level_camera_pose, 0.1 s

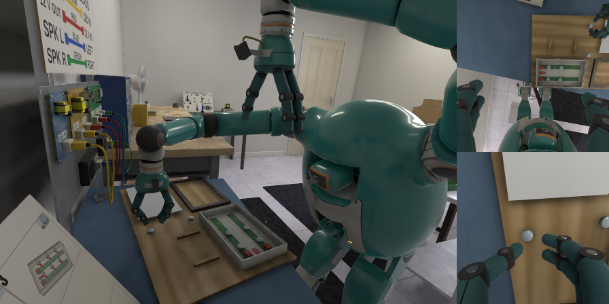R -189 388 607, 1 100 0, 86 -1 51, 24, tips 0 -21 146, 12 20 147, -12 20 146. L 79 64 466, 0 100 0, -48 0 88, 126, tips 0 75 145, 12 -74 147, -12 -74 147. Base. Camera 445, 2 28 96, 100 -7 0
R453597402501600500586499551024t500500500i500500500m500500500 L520516366500600500452500588126t500500500i500500500m500500500 B500500500

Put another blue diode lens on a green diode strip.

R450599401500600500586500551024t500499501
